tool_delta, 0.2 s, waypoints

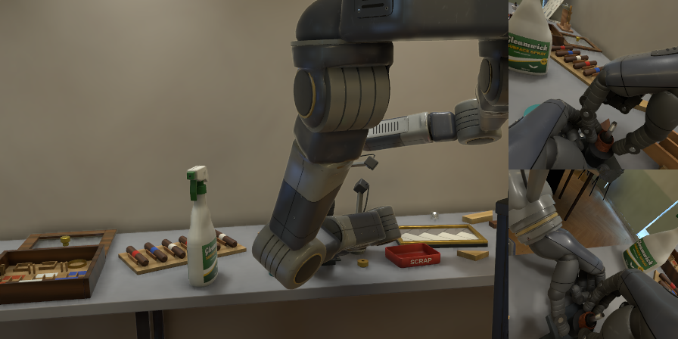R 134 424 1324, 0 100 0, -74 0 -67, 20, tips 15 29 124, 24 63 125, 6 64 125, -9 40 66, -21 39 59. L 134 454 1317, 4 57 82, 100 1 -5, 21, tips 15 -22 124, 15 -73 125, 6 -43 74, -10 -40 66, -22 -39 60. Base. Camera 487, -1 20 98, 100 3 0

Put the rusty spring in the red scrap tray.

R500500500500501500482t501513496i499493498m500493497r499500499l500500499 L500500499500500499491t500494500i500506500m500500499r500500500l500499499 B500500500
